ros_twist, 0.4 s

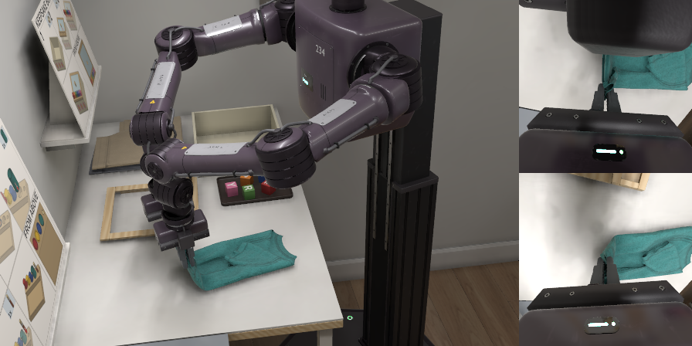R 494 -38 85, -6 10 -99, -100 6 7, 5. L 500 62 85, -7 -9 -99, -100 6 7, 5. Base. Camera 827 1320 1096, -32 -79 -52, -91 41 -5

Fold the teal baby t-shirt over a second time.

right_twist: {linear: {x: -0.082, y: 0.006, z: 0.045}, angular: {x: -0.01, y: -0.13, z: 0.00}}
right_gripper: {position: 0.000}
left_twist: {linear: {x: -0.081, y: 0.004, z: 0.044}, angular: {x: -0.01, y: -0.12, z: 0.00}}
left_gripper: {position: 0.000}
cmd_vel: {linear: {x: 0.000, y: 0.000}, angular: {z: 0.000}}
